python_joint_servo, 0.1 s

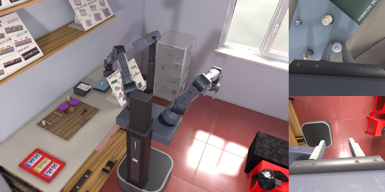R joints -16 -11 -29 112 -26 75 -6, 296 -365 306, 0 0 -100, -1 -100 0, 62. L joints 38 42 -26 80 9 44 -26, 344 610 49, 0 0 -100, 57 -82 0, 25. Torso joints 536. Base. Camera -1192 -511 1441, 69 33 -64, 46 -89 4
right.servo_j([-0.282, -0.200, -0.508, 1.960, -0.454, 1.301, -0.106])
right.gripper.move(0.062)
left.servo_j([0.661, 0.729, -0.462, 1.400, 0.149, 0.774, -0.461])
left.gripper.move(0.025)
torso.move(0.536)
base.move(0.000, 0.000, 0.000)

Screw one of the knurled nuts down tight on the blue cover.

left.servo_j([0.665, 0.727, -0.454, 1.401, 0.140, 0.775, -0.486])
left.gripper.move(0.010)
